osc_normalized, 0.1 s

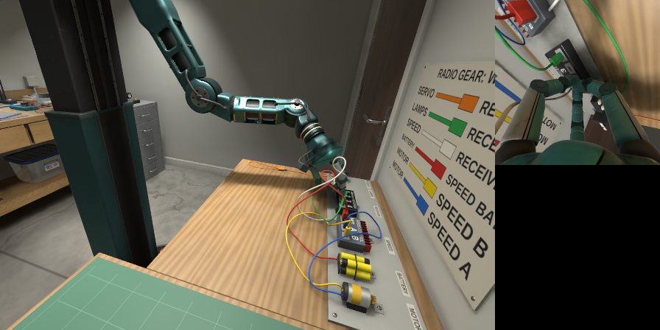R 638 -73 46, 51 -9 -86, -28 92 -27, 1, tips 0 -13 152, 0 0 146, -11 7 153. Base. Camera 457 -636 353, -12 90 -42, 99 15 5

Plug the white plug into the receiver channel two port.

[0.000, 0.000, 0.000, 0.000, 0.000, 0.000, 1.00, 0.000, -0.029, 0.011, 0.027, 0.019, 0.013, -0.031, 0.019, 0.018, 0.000, 0.000, 0.000]
